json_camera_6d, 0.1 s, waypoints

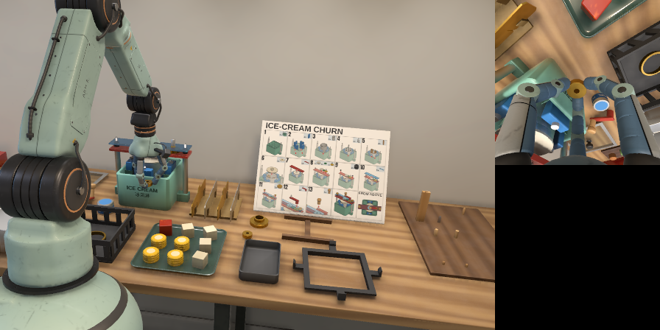R -301 49 1273, -5 92 39, -93 9 -35, 23, tips 0 -20 146, 17 9 146, -16 10 146. Base. Camera 679, 5 -92 -39
{"arm": {"position": [-0.301, 0.049, 1.273], "rotation": [0.356, 0.380, -0.854, -0.933, 0.092, -0.349], "gripper": 0.023, "thumb": [0.000, -0.020, 0.146], "index": [0.017, 0.009, 0.146], "middle": [-0.016, 0.010, 0.146]}, "base": [0.000, 0.000, 0.000]}

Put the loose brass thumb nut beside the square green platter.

{"arm": {"position": [-0.290, 0.149, 1.297], "rotation": [0.449, 0.369, -0.814, -0.892, 0.132, -0.432], "gripper": 0.009, "thumb": [0.000, -0.012, 0.142], "index": [0.007, 0.003, 0.141], "middle": [-0.005, 0.003, 0.140]}, "base": [0.000, 0.000, 0.000]}
